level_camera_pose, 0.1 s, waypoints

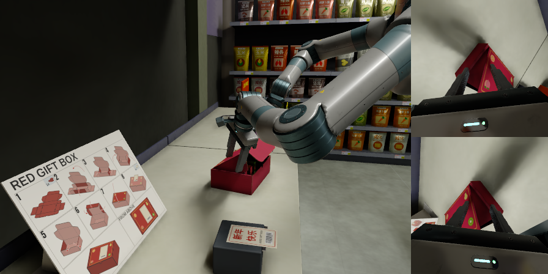R 203 382 1260, -43 89 -17, 87 46 17, 64. L 100 382 1052, -12 89 45, -40 -46 80, 64. Base. Camera 499, 0 27 96, 100 1 0
R551596565457589483587546517064 L525595513488589545460454580064 B500500500

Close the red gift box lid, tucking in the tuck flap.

R551596565457589483588545517063 L524593513487589544460455580064 B500499500
